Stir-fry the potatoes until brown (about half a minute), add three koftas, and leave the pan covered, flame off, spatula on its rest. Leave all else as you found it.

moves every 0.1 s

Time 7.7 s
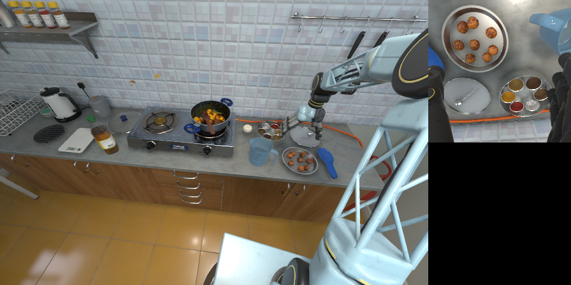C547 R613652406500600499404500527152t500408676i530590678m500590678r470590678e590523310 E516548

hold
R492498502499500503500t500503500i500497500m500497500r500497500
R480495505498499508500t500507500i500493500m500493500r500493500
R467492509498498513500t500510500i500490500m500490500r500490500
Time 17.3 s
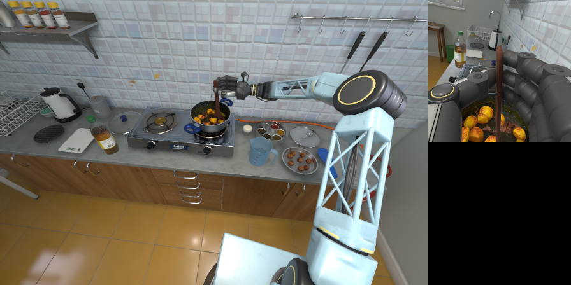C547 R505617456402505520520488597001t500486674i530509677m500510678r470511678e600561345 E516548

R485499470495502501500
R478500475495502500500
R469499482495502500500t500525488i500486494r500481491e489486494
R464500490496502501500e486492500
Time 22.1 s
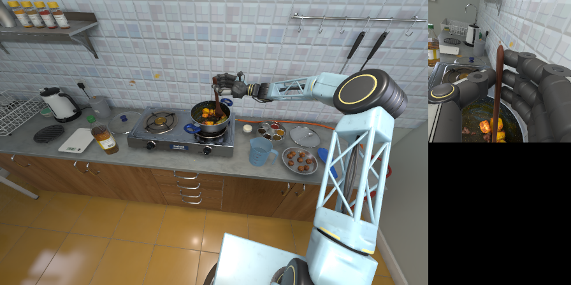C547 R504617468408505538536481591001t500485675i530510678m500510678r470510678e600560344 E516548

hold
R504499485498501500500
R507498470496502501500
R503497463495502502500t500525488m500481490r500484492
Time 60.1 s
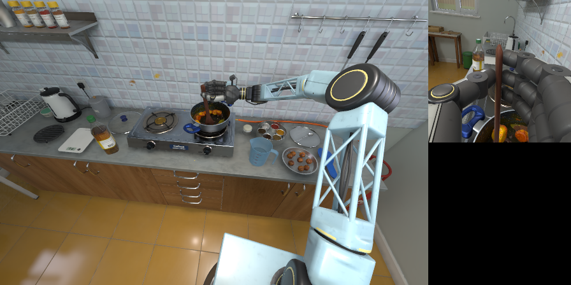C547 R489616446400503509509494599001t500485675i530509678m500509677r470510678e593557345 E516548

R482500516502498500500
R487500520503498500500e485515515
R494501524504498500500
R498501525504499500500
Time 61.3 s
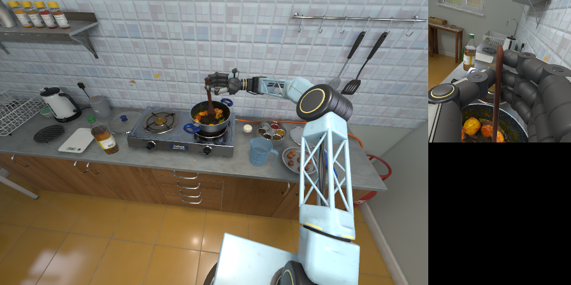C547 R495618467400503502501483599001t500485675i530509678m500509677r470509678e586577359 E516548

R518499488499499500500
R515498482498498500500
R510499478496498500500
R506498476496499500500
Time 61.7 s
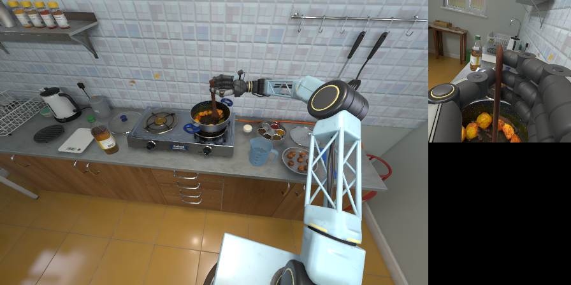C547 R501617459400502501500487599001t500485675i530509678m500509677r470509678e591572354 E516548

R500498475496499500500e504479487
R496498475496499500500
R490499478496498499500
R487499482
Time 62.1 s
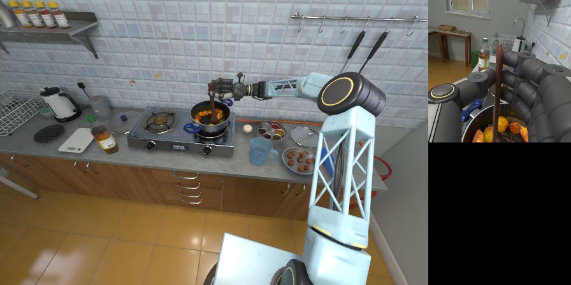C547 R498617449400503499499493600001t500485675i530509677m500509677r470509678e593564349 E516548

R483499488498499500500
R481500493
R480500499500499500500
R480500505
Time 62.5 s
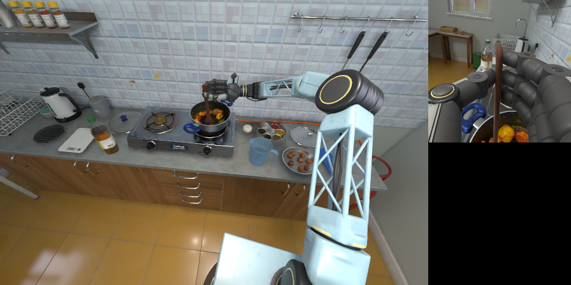C547 R490616447400503498498493600001t500485675i530509677m500509677r470510678e591562349 E516548

R482500512502500499500
R486500516503500500500
R493500511
R498501504
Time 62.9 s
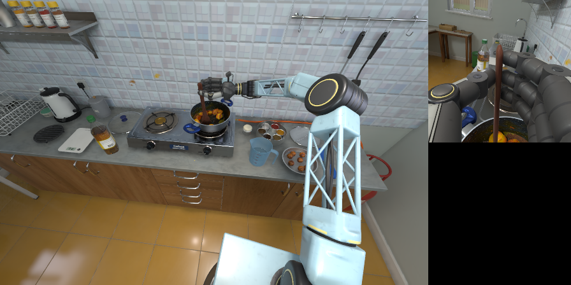C548 R485617452400503498498491600001t500485675i530509677m500509677r470510678e586566353 E516548

hold
hold
hold
hold
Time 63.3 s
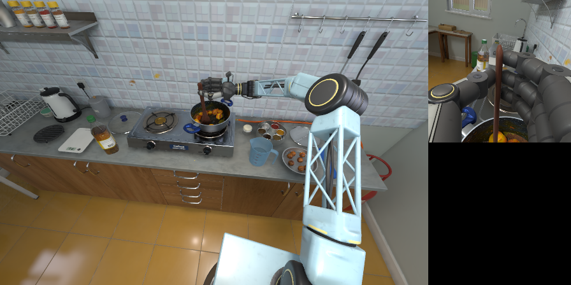C547 R485617452400503498498491600001t500485675i530509677m500509677r470510678e586566353 E516548

hold
R500499500
hold
hold
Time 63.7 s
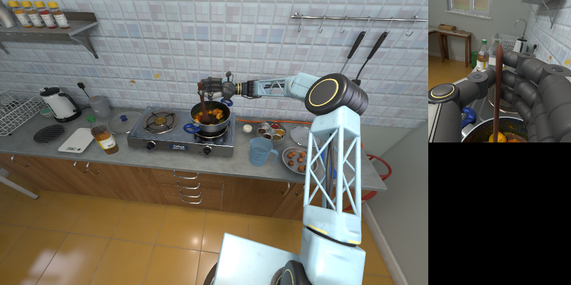C547 R485617452400503498498491600001t500485675i530509677m500509677r470510678e586566353 E516548

hold
hold
hold
hold
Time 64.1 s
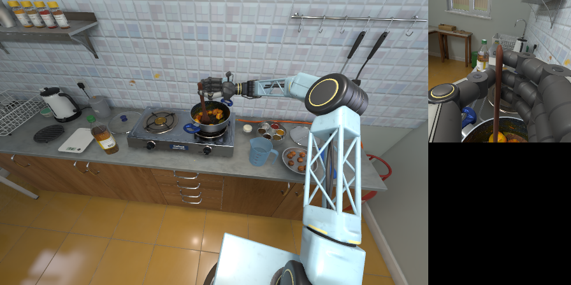C547 R485617452400503498498491600001t500485675i530509677m500509677r470510678e586566353 E516548

hold
hold
hold
hold
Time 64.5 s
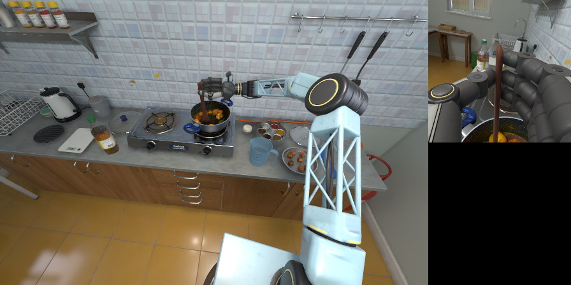C547 R485617452400503498498491600001t500485675i530509677m500509677r470510678e586566353 E516548

hold
hold
hold
hold
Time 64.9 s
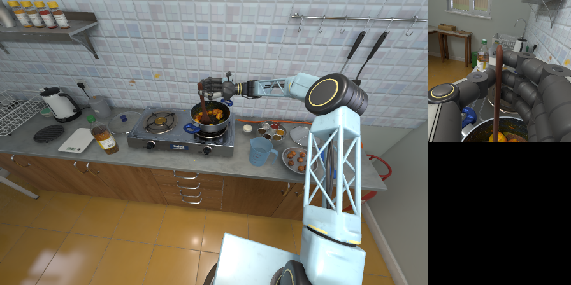C547 R485617452400503498498491600001t500485675i530509677m500509677r470510678e586566353 E516548

hold
hold
hold
hold
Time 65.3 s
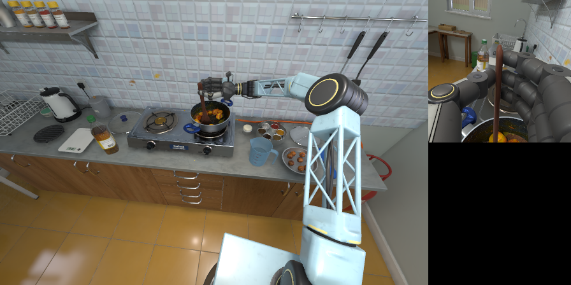C547 R485617452400503498498491600001t500485675i530509677m500509677r470510678e586566353 E516548

hold
hold
hold
hold
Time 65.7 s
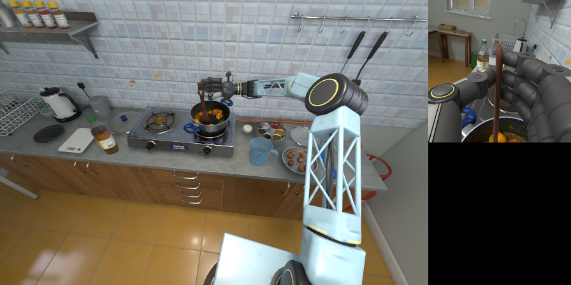C547 R485617452400503498498491600001t500485675i530509677m500509677r470510678e586566353 E516548

hold
hold
hold
hold
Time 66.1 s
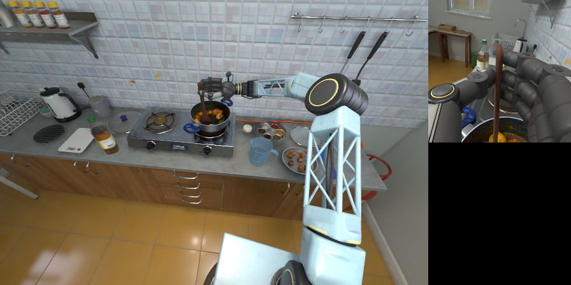C547 R485617452400503498498491600001t500485675i530509677m500509677r470510678e586566353 E516548

hold
hold
hold
hold
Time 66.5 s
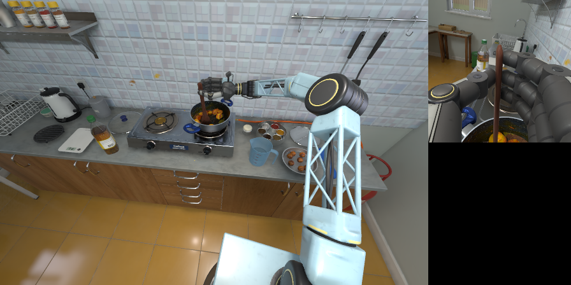C547 R485617452400503498498491600001t500485675i530509677m500509677r470510678e586566353 E516548

hold
hold
hold
hold
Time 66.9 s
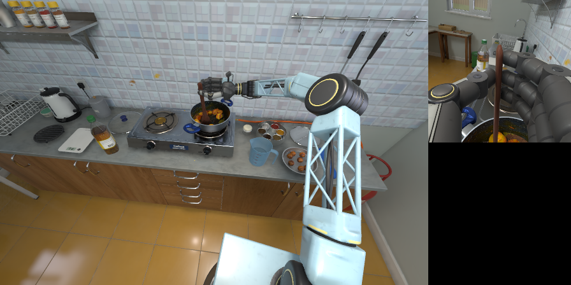C547 R485617452400503498498491600001t500485675i530509677m500509677r470510678e586566353 E516548

hold
hold
hold
hold
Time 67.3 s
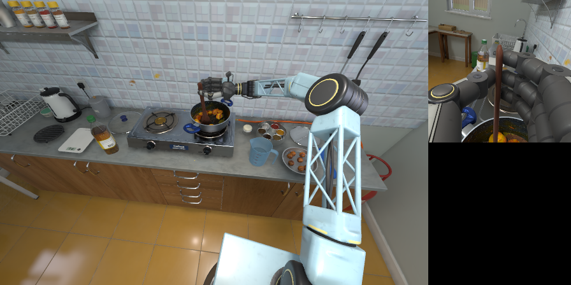C547 R485617452400503498498491600001t500485675i530509677m500509677r470510678e586566353 E516548

hold
hold
hold
hold
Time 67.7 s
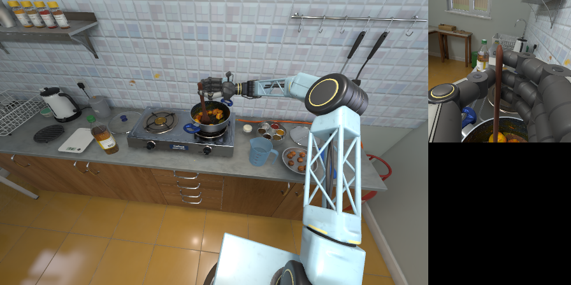C547 R485617452400503498498491600001t500485675i530509677m500509677r470510678e586566353 E516548

hold
hold
hold
hold
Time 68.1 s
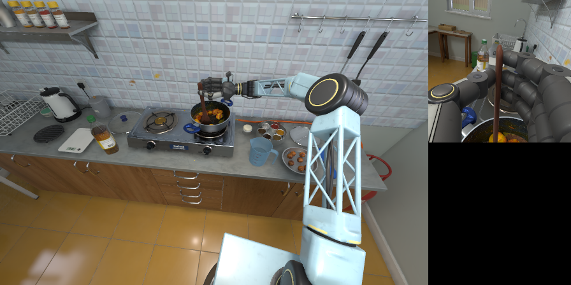C547 R485617452400503498498491600001t500485675i530509677m500509677r470510678e586566353 E516548

hold
hold
hold
hold
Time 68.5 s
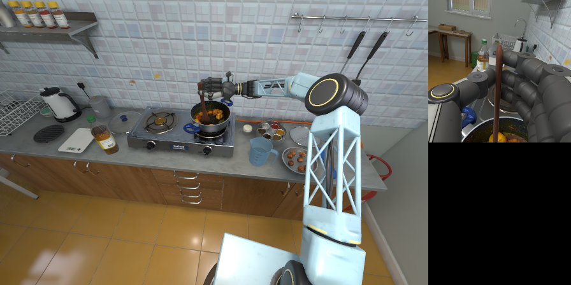C547 R485617452400503498498491600001t500485675i530509677m500509677r470510678e586566353 E516548

hold
hold
hold
hold
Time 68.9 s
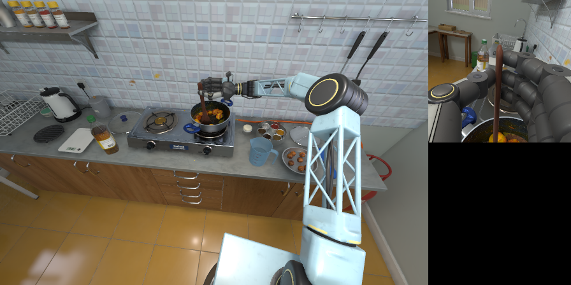C547 R485617452400503498498491600001t500485675i530509677m500509677r470510678e586566353 E516548

hold
R502486494503499498500
R504471488507498497500
R506456481510496495500
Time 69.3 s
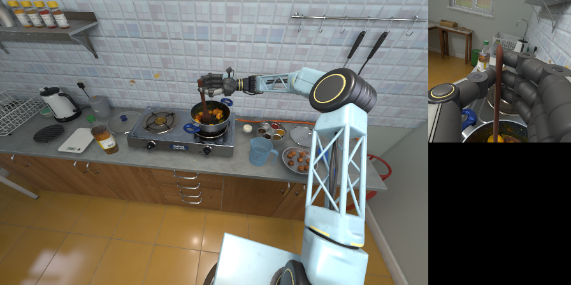C547 R486609449400506496496484599001t500485675i530509677m500509677r470510678e587562350 E516548

R510454477511495494500
R519460472512494494500
R529471466513494494500e507464468
R538487465513495494500
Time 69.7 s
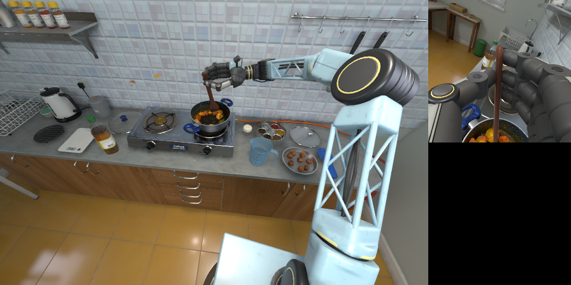C547 R495594436402516491487467594001t500485675i530509677m500509677r470510678e588546338 E516548

R541500465512495495500
R544510467510494495500
R546514468509494495500
R545515469509495495500
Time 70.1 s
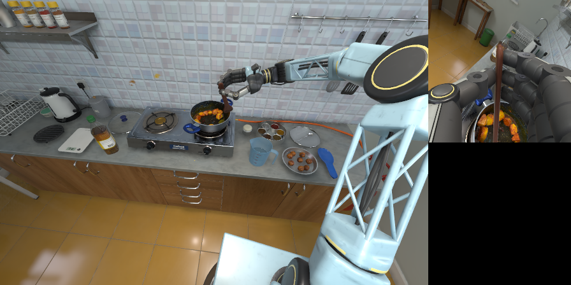C547 R514598422404524488478455587001t500485675i530509677m500509677r470510678e595537326 E516548

R545515469510495495500t500527486m500483492
R545516470510495495500
R546517470509495495500e510489480
R546518471509495495500
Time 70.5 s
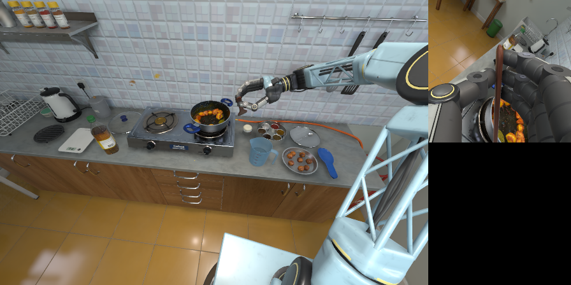C547 R533605409406532487470445578001t500485675i530509677m500509677r470510678e601531316 E516548

R546518471509495495500
R547519473509495495500
R547519473509495495500
R546519474509495495500
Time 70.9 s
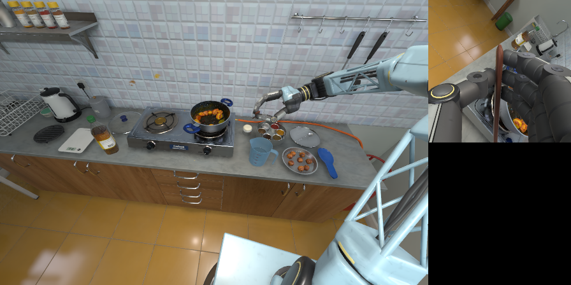C547 R553613397409540487462437568001t500485675i530509677m500509677r470510678e606528307 E516548

R547519474509495495500
R548520475509496495500
R548521476509496495500
R547521477508496495500
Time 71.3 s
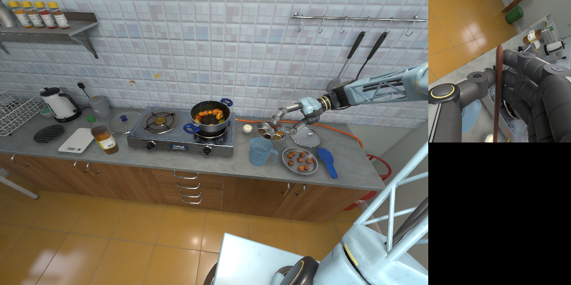C547 R572621387413547488455431557001t500485675i530509677m500509677r470510678e611527300 E516548

R547521478508495495500
R548521478509495495500
R548521479509496496500e512503490
R548521480509496496500
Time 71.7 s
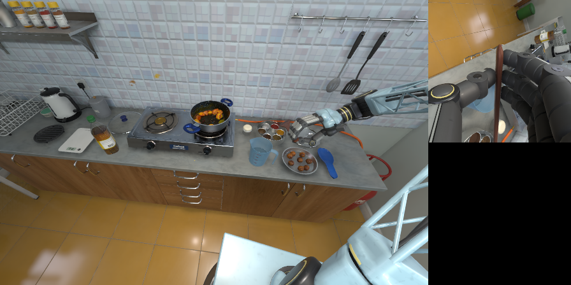C547 R593630378416554490448427544001t500485675i530509677m500509677r470510678e617527296 E516548

R548521481508496495500
R549521481508496495500
R549521481509496495500
R548522483509496495500
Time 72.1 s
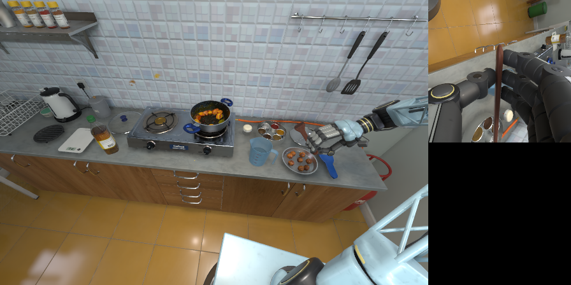C547 R614639370421560492441426532001t500485675i530509677m500509677r470510678e625530291 E516548

R548522484508496495500
R548523484508496495500
R548524485509497495500
R546527486509497496500
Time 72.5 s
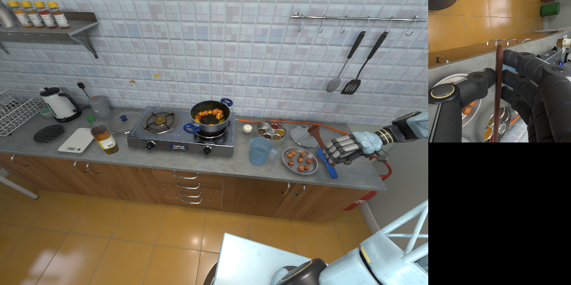C547 R634650363425566497435427519001t500485675i530509677m500509677r470510678e634535288 E516548

R544531488509496496500
R542534489509496495500
R541536490508497495500
R540537490505498496500
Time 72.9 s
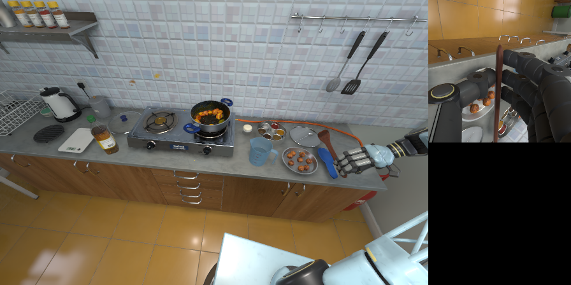C547 R652665359428570501430429507001t500485675i530509677m500509677r470510678e645544285 E516548

R539539491
R535542492501500499500e524532506
R529544492e522533507
R520538495
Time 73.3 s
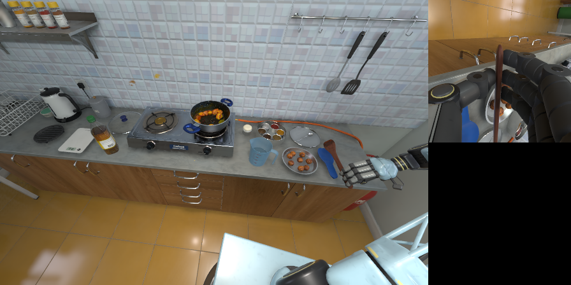C547 R666683355429570501430429506001t500485675i530509677m500509677r470510678e655559287 E516548

R513529497
R506515498
R502505499
R500499500
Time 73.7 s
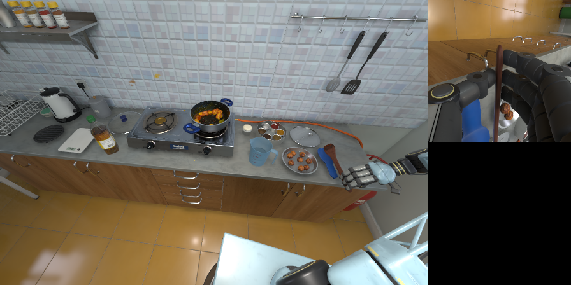C547 R669688354429570501430429506001t500485675i530509677m500509677r470510678e659565288 E516548

hold
hold
hold
hold
hold
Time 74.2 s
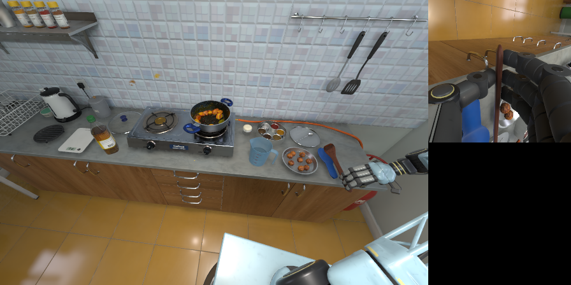C547 R669688354429571501429429506001t500485675i530509677m500509677r470510678e659564288 E516548

hold
R500500500
hold
hold
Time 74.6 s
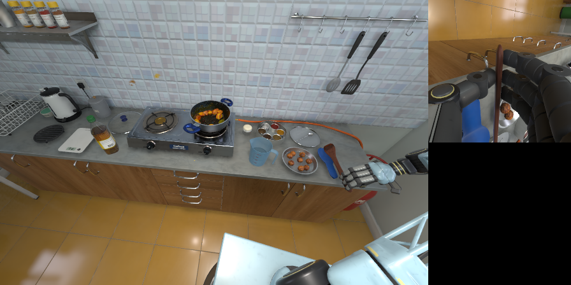C547 R669688354429571501429429506001t500485675i530509677m500509677r470510678e659564288 E516548

hold
hold
hold
hold
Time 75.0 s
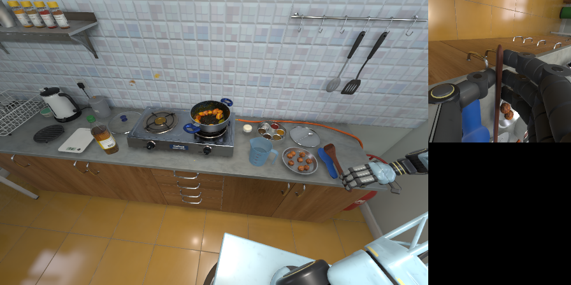C547 R669688354429571501429429506001t500485675i530509677m500509677r470510678e659564288 E516548

hold
hold
hold
hold
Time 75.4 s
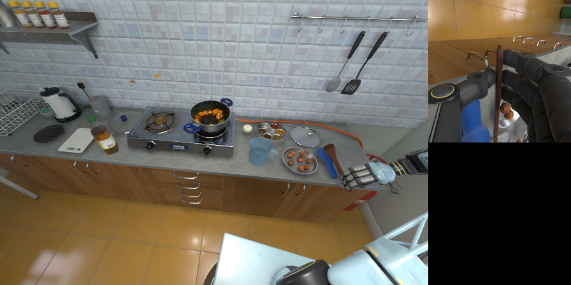C547 R669688354429571501429429506001t500485675i530509677m500509677r470510678e659564288 E516548

hold
hold
hold
hold
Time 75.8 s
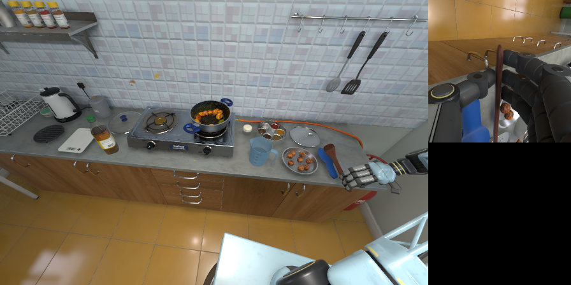C547 R669688354429571501429429506001t500485675i530509677m500509677r470510678e659564288 E516548

hold
hold
hold
hold
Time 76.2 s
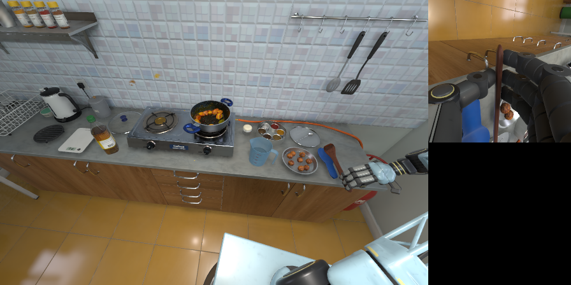C547 R669688354429571501429429506001t500485675i530509677m500509677r470510678e659564288 E516548

hold
hold
hold
hold
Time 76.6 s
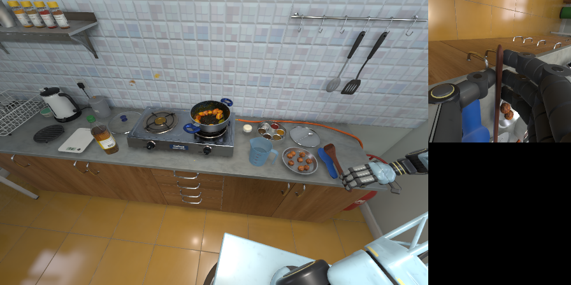C547 R669688354429571501429429506001t500485675i530509677m500509677r470510678e659564288 E516548

hold
hold
hold
hold
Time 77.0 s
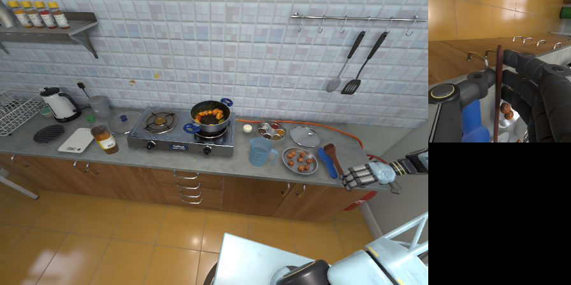C547 R669688354429571501429429506001t500485675i530509677m500509677r470510678e659564288 E516548

hold
hold
hold
hold
